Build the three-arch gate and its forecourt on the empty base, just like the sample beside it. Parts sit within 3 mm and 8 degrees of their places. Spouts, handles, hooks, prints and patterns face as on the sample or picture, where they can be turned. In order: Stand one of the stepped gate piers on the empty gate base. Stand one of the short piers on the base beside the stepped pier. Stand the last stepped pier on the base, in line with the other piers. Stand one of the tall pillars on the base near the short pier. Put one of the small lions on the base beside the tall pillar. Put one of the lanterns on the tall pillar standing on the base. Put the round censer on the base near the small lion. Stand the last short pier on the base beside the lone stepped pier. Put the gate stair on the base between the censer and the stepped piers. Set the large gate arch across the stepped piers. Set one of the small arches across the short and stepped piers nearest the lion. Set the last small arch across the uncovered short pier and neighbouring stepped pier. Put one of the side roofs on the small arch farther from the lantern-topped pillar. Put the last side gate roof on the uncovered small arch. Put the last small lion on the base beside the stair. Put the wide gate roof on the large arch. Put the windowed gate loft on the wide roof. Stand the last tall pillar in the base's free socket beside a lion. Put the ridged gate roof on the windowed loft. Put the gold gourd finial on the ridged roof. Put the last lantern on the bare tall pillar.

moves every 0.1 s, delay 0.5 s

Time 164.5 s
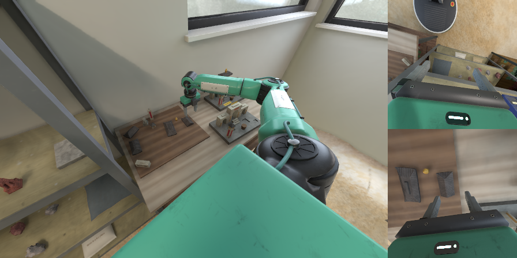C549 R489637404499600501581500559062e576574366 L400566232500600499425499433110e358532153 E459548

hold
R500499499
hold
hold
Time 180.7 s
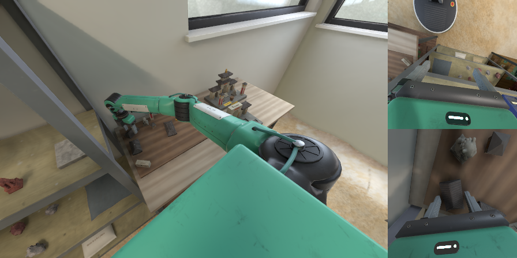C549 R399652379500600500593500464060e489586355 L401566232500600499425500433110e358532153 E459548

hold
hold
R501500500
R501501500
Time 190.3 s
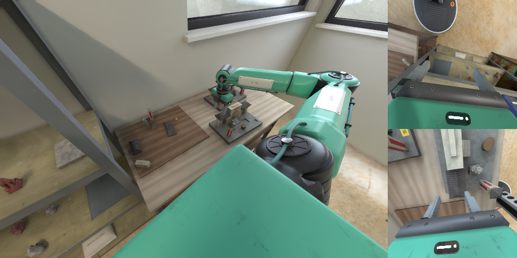C548 R527622396502600502563500422060e607560349 L400566233500600499425499433110e357532154 E459548

R447497500503484499500
R448499500502484499500
R449499500503483499500
R448500500503483499500e454505513
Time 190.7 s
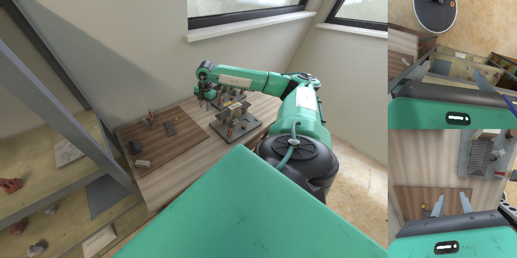C549 R505619396505600506579500439037e590567360 L400566233500600499425499433110e357532153 E459548

R448501500503483499500e452503511
R448502500504484500500e453505508
R448504500504484500500e452503506
R448504500503484500500e452503503
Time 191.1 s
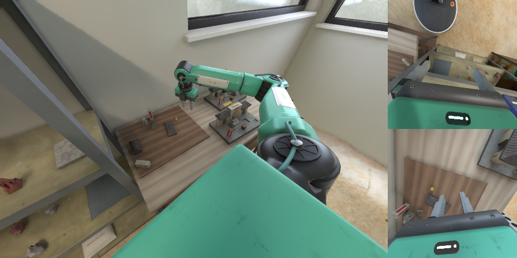C549 R481618396505599511592500461037e570572368 L400566232500600499425499433110e358532153 E459548

R448505499503484500500e454504500
R448507499503484501500e453504498
R449510500503485501500e454503496
R450512501503486501500
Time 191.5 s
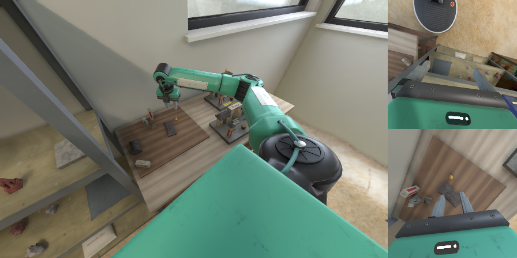C549 R458620397503599517599500486037e549573372 L400566232500600499425499433110e358532153 E459548

R455514500503487501500
R463517500503489501500
R475519500502494501500
R487520500
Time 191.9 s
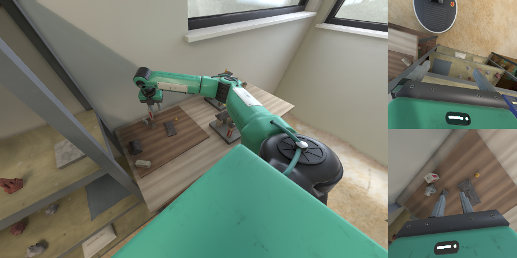C549 R434623396498598521600500510037e528574372 L401566232500600499425499433110e358532153 E459548

R496516500500500501500
R501511500
hold
R502500500
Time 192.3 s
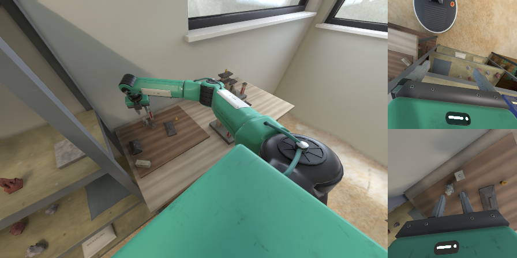C549 R417631396495597523597499525037e513577368 L401566232500600499425499433110e358532153 E459548

hold
hold
hold
hold
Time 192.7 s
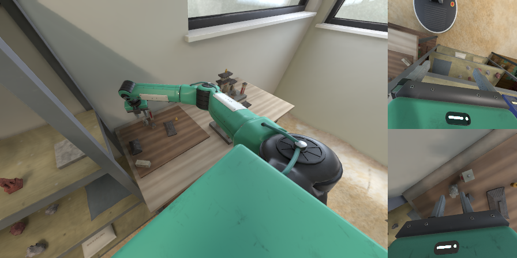C549 R416636396494597523597500526037e512579367 L401566232500600499425499433110e358532153 E459548

R502500500
R503500500
hold
hold
R501499500
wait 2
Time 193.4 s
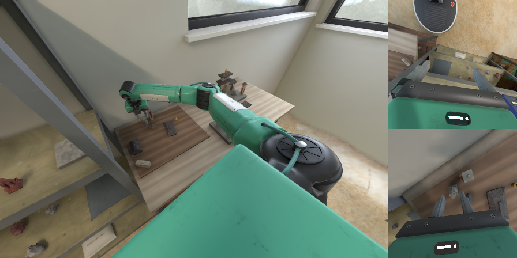C549 R416636397494597523597500525037e512579367 L401566232500600499425500433110e358532153 E459548

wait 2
R501504499
R500512499
R500523499
R501530499
R502524500
R501514499
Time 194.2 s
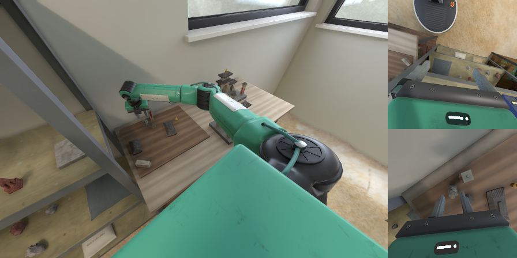C549 R416637397494597523597500525037e512580367 L401566232500600499425500433110e358532153 E459548

R501506499
R501503499
hold
R501500500
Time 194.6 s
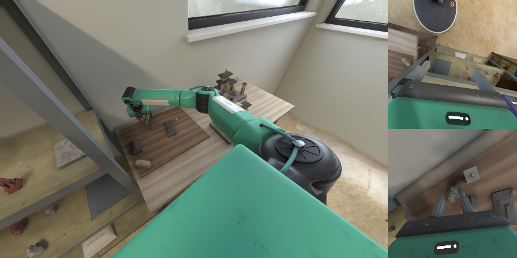C549 R416647396494597523597500525037e511585365 L401566232500600499425500433110e358532153 E459548

R501499500500500500463
hold
hold
hold
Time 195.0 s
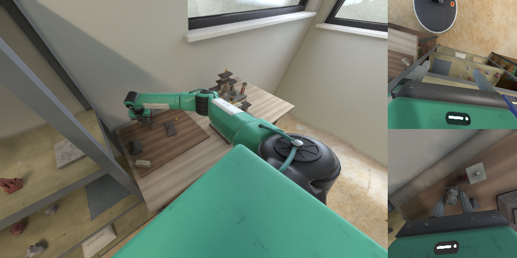C549 R416650396494597523597500525037e511586365 L401566232500600499425500433110e358532153 E459548

hold
hold
R503487499
R505475498
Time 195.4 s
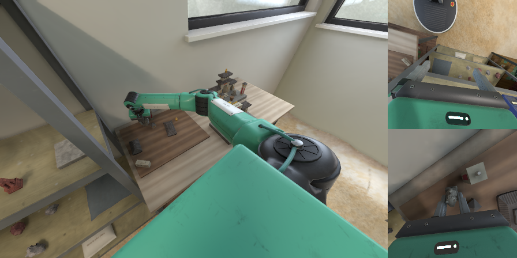C549 R416651396494597523597500525027e511586365 L401566232500600499425500433110e358532153 E459548

R514465494500499500500
R526461489
R537463486499498500500
R543467485499498500500
R547473484500498500500
R548476484500497500500
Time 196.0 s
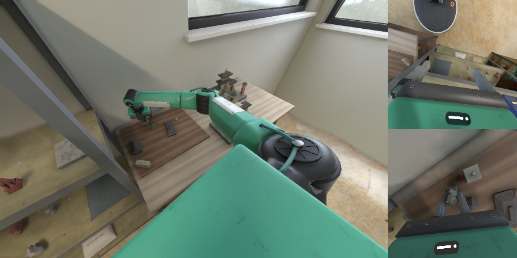C549 R417644396494597524597500526027e515582367 L401566232500600499425500433110e358532153 E459548

R550479485499497500500
R551481485499497499500
R552483486499497499500
R553484488500497499500
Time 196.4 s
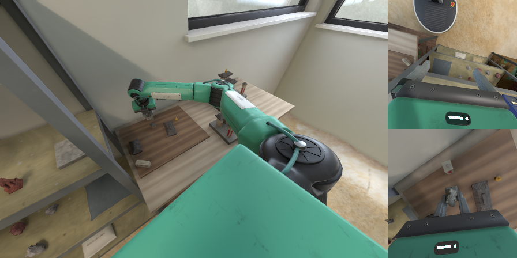C549 R433628390493597524596500528027e534576372 L401566232500600499425500433110e358532153 E459548

R554486490500497500500
R554488491499497500500
R555489493499498499500
R555490495500497499500
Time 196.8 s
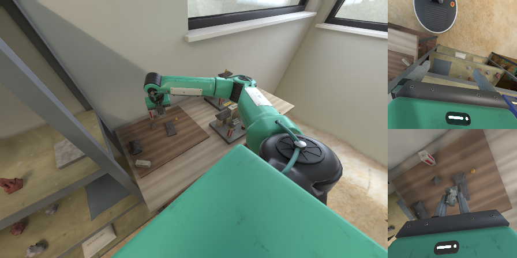C549 R455619384492597523594500533027e556572372 L401566232500600499425500433110e358532153 E459548

R555491497500497500500
R555492498499497500500
R555494500499497500500
R555495502500497500500
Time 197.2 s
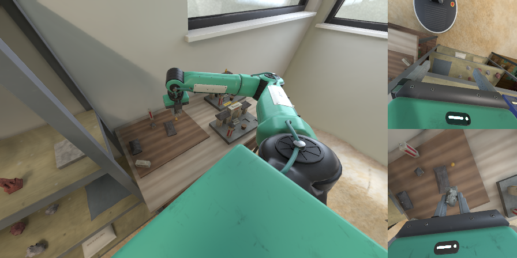C549 R478613380490597523593501537027e579568366 L400566232500600499425500433110e358532153 E459548

R554497504500497499500
R554498505500497499500
R553500508500497500500e535483458
R553501510500497500500
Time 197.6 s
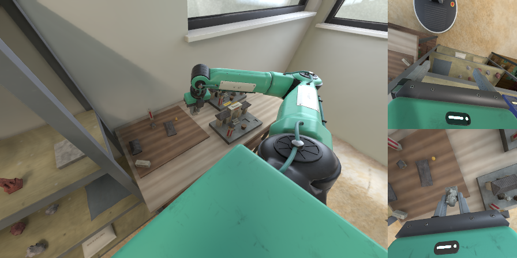C549 R502610379489597522591501541027e603560352 L400566233500600499425499433110e357532153 E459548

R553503511500498500500
R552506512500498500500
R551509514500497499500
R550511516500497499500e510494478
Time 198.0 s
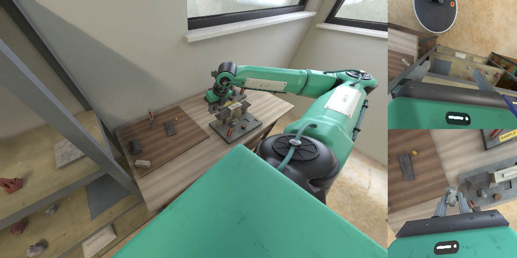C548 R526609382489597522589500546027e621551333 L400566233500600499425499433110e357532153 E459548

R548515517500498500500e508497482
R546520517501498500500e505496487
R543526517501497500500e501499496
R538530516500497500500e500502501
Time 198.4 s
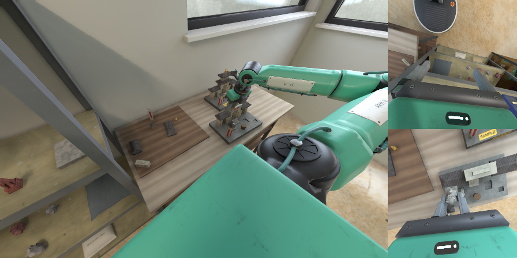C548 R549612388488597521587500549027e630545318 L400566233500600499425499433110e357532154 E459548

R529535513e497504508
R520537508500499500500
R511533504
R504527501
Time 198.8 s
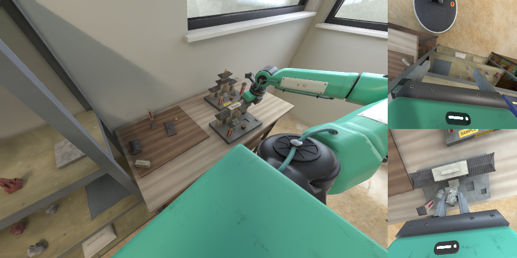C548 R571620396487597521585500553027e632544312 L400566233500600499425499433110e357532154 E459548

R501518499
R500510498
R500504498
hold
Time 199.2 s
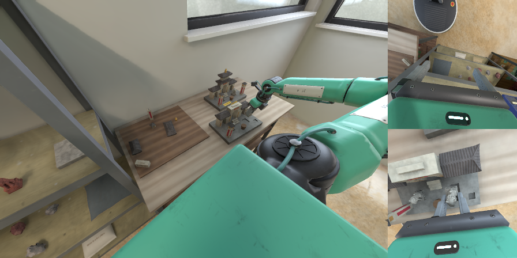C549 R582636402486597520584501555027e630545316 L400566233500600499425499433110e357532154 E459548

hold
hold
hold
R499498498
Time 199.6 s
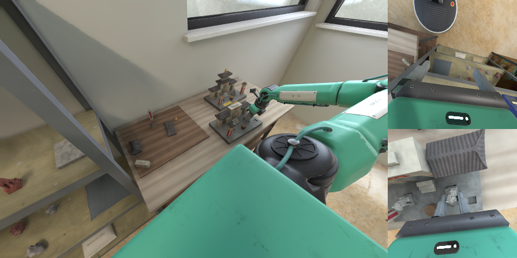C548 R583644402486597520584500555027e629546318 L400566233500600499425499433110e357532154 E459548

R498498498
hold
hold
hold
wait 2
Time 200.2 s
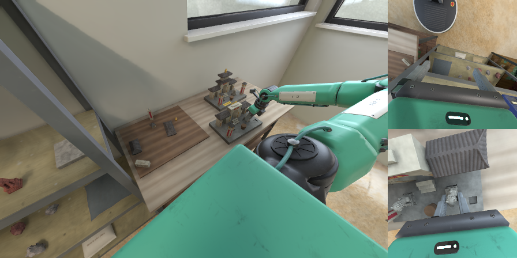C548 R583644402487597520584500555027e629546318 L400566233500600499425499433110e357532154 E459548

hold
R500500499500500497500
R501502499499500491500
R501503499499500490500
R500503500
R499502499500500498500
R498501499
R497501499500500502500
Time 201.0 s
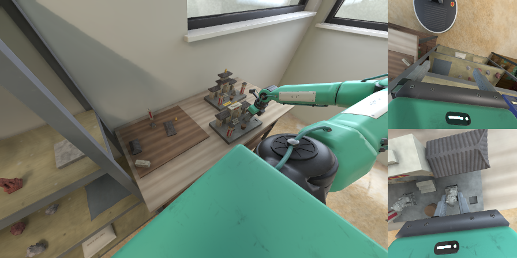C548 R583644402490598520584497555027e628546321 L400566233500600499425499433110e357532154 E459548

R499501499501500505500
R500502499502500507500
R501502498502500507500
R501501498501500505500
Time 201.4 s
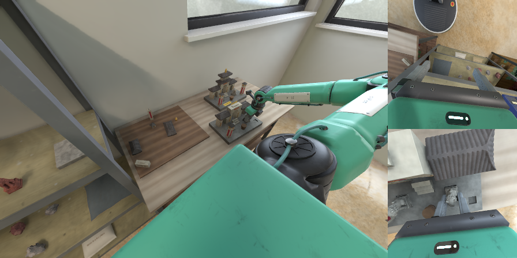C549 R582646402498598519583491555027e627546323 L400566233500600499425499433110e357532154 E459548

R501501499
R500501499
R500501499
hold
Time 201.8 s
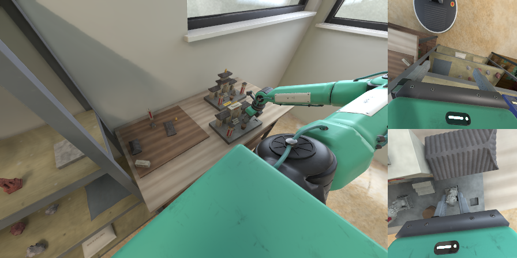C548 R582648402490597520584497555027e628546321 L400566233500600499425499433110e357532154 E459548

R501500498
R501500498500500500500
hold
R500500499
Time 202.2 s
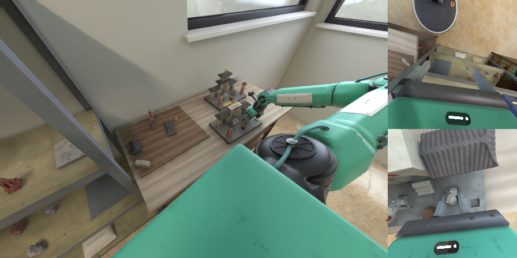C548 R582649402487597521584499555027e628546321 L400566233500600499425499433110e357532154 E459548

hold
hold
R500500499500500500510
R500500499500500500506
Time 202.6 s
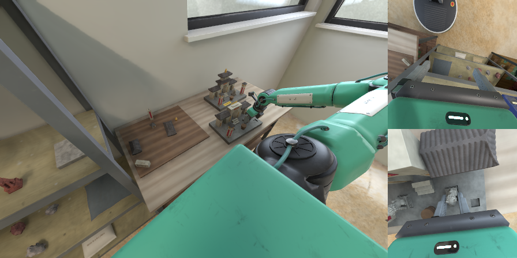C548 R582649402487597521584499555027e628546321 L400566233500600499425499433110e357532154 E459548

hold
hold
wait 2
R500488499
R500476499e505499490
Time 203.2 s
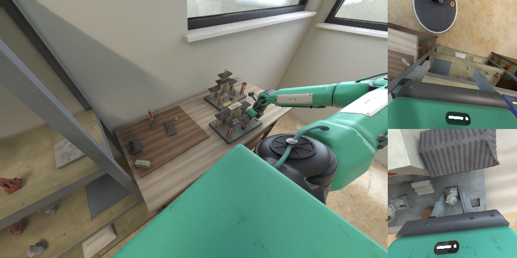C548 R582649402487597521584500555033e628546321 L400566233500600499425499433110e357532154 E459548

R500463498e507498485
R497454498e507496484
R488452498499501500500e505497489
R478455497498501499500
R467463496498501498500
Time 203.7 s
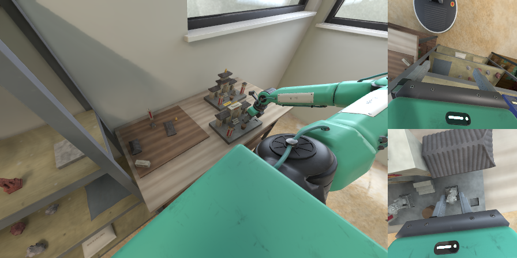C549 R582644402487597521584499555033e629546318 L400566233500600499425499433110e357532153 E459548

R458472495498502498535
R452480494498502499500
R450487493498502499500
R450492493498502499500
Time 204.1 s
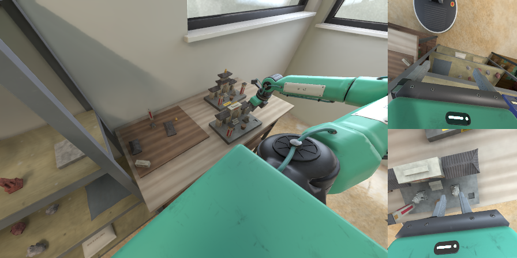C548 R577624402487597520584500554033e631545314 L400566233500600499425499433110e357532154 E459548

R450496494498502499500
R449499494497502499500
R448501494497502499500
R448503493498502499500
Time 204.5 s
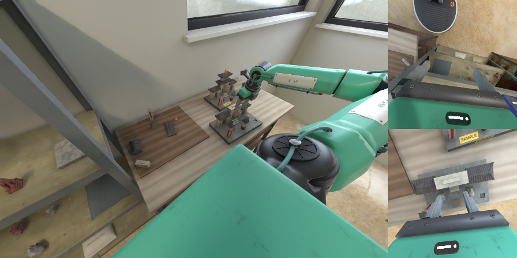C548 R557615399490598517586500552068e627547324 L400566233500600499425499433110e357532154 E459548

R449504493498502499500
R450506493497502499500
R450508494497502499500
R449510494498503499500e458514531
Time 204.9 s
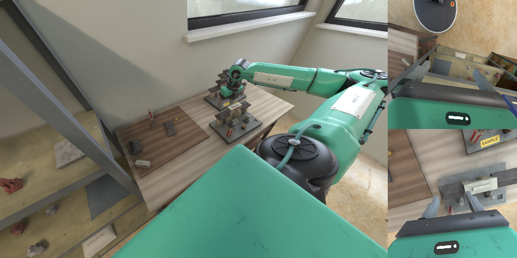C548 R534615397493599513587500549068e617554339 L400566233500600499425499433110e357532153 E459548

R450511494498503499500e456514528
R451511494498502499500e454516525
R451514493497502499500e454515522
R451515494498502499500
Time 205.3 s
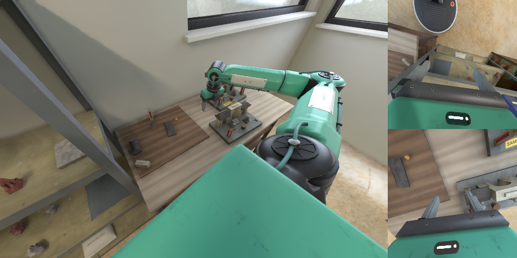C549 R511618394495599509589500546068e601562354 L400566233500600499425499433110e357532153 E459548

R452516494498502499500
R453519494498502500500
R455521494498502500500
R460522495498501499500
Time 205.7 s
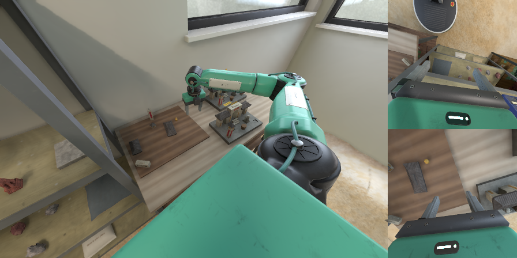C549 R489624391497600505591500542068e581568365 L400566233500600499425499433110e357532153 E459548

R467523496499501500500
R478523497
R488521498
R496516499500500500500
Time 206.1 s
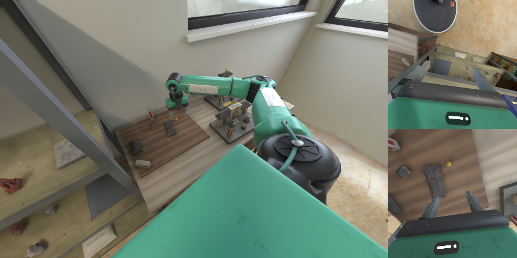C549 R468632389499600501592500539068e561575370 L400566232500600499425499433110e358532153 E459548

R500510499
R501504499
hold
hold
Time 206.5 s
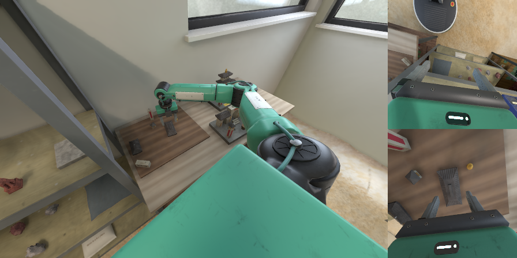C549 R457643388500600500592500538068e550581371 L401566232500600499425499433110e358532153 E459548

hold
hold
R501500500
R502500500
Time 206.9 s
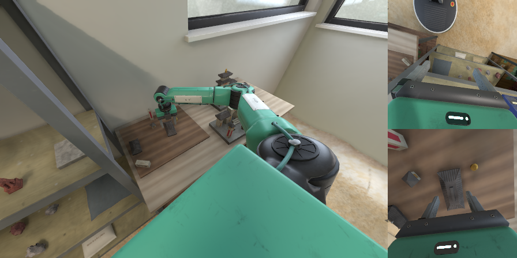C549 R457646387500600500592500539068e549582370 L401566232500600499425499433110e358532153 E459548

hold
hold
hold
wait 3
R500505500
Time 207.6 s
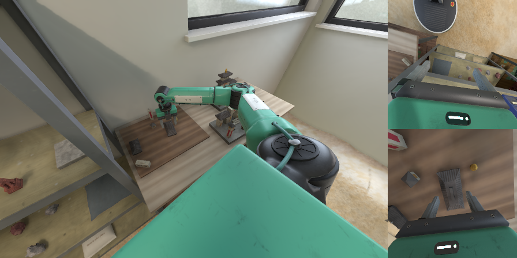C549 R457646388500600500592500539068e549582370 L401566232500600499425499433110e358532153 E459548

R500510500
R501511499
R501509499
R501509499
R500509499
R500507499
R501503500
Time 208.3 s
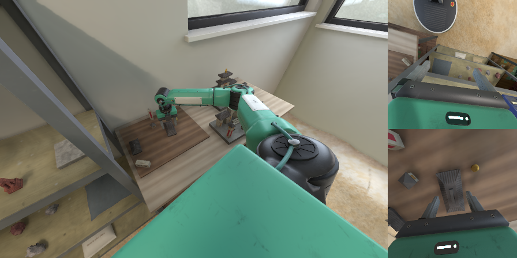C549 R457650388500600500592500538068e549583370 L401566232500600499425499433110e358532153 E459548

R501500500
hold
hold
R501500499
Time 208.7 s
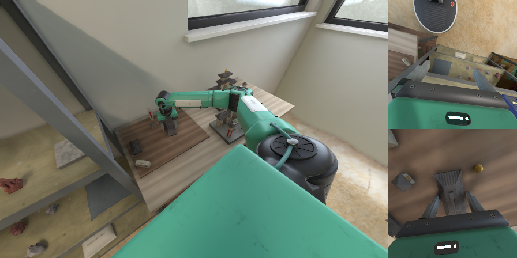C549 R457654388500600500592500539068e548585370 L401566232500600499425499433110e358532153 E459548

hold
R501499499
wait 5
R501499500500500500460
R501499500500500500460
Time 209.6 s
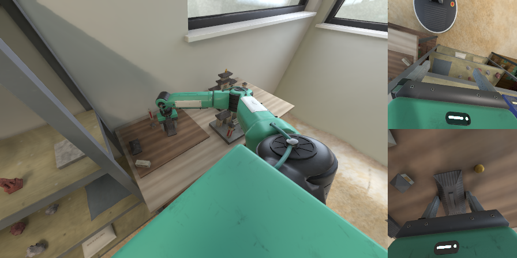C549 R457654388500600500592500538068e548585370 L401566232500600499425499433110e358532153 E459548

R500499500500500500460
hold
R501499499501500500460
R501499499501500500490
R501499499500500500490
R501500500500500500490
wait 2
R501499499
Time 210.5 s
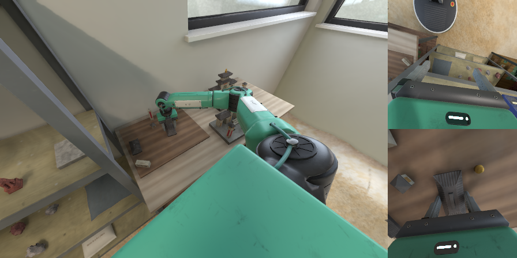C549 R457654388500600500592500539057e548585369 L401566232500600499425499433110e358532153 E459548

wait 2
R502488500
R505477500500499500500
R511472501500493501500
R519474502500486500500
R524477504500482500500
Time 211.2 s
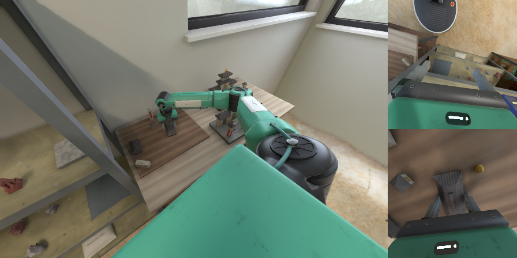C549 R457654388500600500592500538057e548585369 L401566232500600499425499433110e358532153 E459548

R525480504500481500500
R525482504500482500500
R524483504500482500500
R524484504500482500500
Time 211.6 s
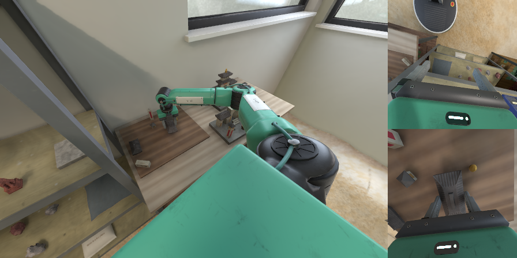C549 R461645388499600500589500545057e554580370 L401566232500600499425499433110e358532153 E459548

R524485504500481499500
R524486503500481499500
R525487503500482500500
R525488504500482500500
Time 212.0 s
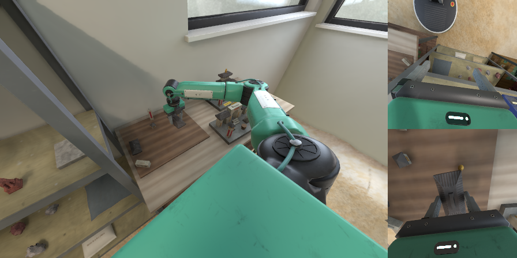C549 R471637390499600500573500569057e564575369 L400566232500600499425499433110e358532153 E459548

R525488504500482500500
R524488504500482500500
R524488504500481500500
R524488504500481499500
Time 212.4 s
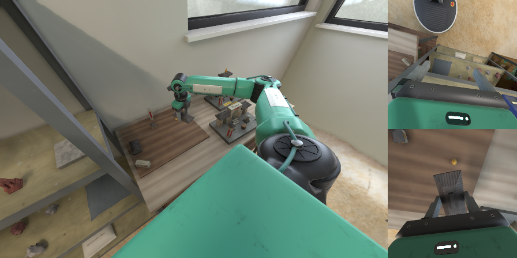C549 R481631392500600500550500587057e574571367 L400566232500600499425499433110e358532153 E459548

R525489504500482499500
R526489503500482500500
R526489503500482500500
R526489504500481500500
